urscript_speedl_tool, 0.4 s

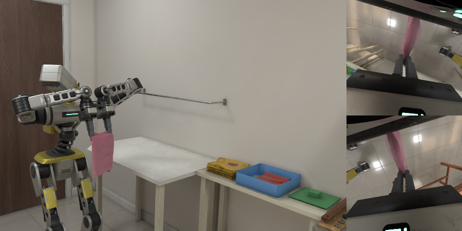R -396 347 1507, 23 94 -24, 64 -33 -69, 8. L -323 346 1579, 23 94 -25, -65 34 68, 8. Base. Camera 649, 1 16 99, 100 -4 0

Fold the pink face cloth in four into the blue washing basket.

speedl(in_tool([0.000, 0.000, 0.000, 0.00, 0.00, 0.00]), a=5) # right
rq_move(241) # right
speedl(in_tool([0.000, 0.000, 0.000, 0.00, 0.00, 0.00]), a=5) # left
rq_move(240) # left
set_base([0.298, 0.000, 0.000])
